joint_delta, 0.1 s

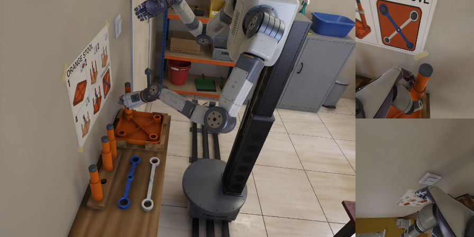R joints 26 32 -12 124 -105 56 -81, 506 -66 544, -3 99 14, 90 8 -43, 96, tips 15 -12 123, 21 106 124, 4 106 125, -13 107 122, -28 104 102. L joints 17 27 -45 93 0 -39 100, 576 78 128, 30 -64 -70, -89 -45 4, 38, tips 16 -19 124, 24 -72 125, 6 -72 125, -10 -43 56, -22 -42 51. Torso joints 887. Base. Camera 347 1073 839, -2 -78 -62, -99 -5 10

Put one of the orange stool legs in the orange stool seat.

R499500500500500500499500 L527491485523504394480507t500503500i500495500m500495500r500503505l500502505
